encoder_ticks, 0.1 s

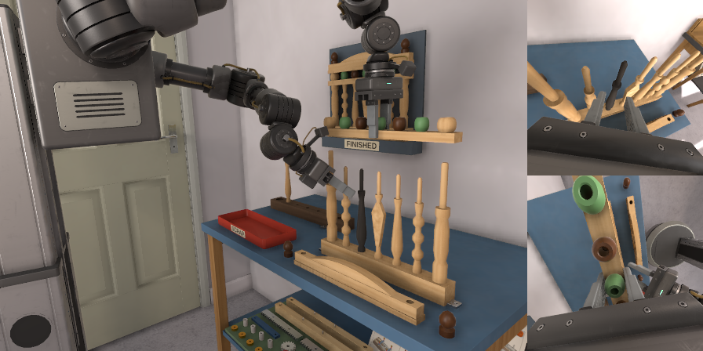R joints 110 8 -119 70 -72 27 49, 621 -143 350, 0 0 -100, -98 -20 0, 30. L joints 78 -3 -106 92 -55 -63 -25, 573 -83 207, 75 -22 -62, -28 -96 0, 34. Torso joints 816. Base. Camera 49 -801 433, 38 90 -20, 91 -40 -5
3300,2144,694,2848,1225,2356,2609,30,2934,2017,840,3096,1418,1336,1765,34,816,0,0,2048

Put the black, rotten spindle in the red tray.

3301,2144,695,2849,1225,2356,2610,0,2944,2009,785,3042,1536,1378,1700,34,816,0,0,2048
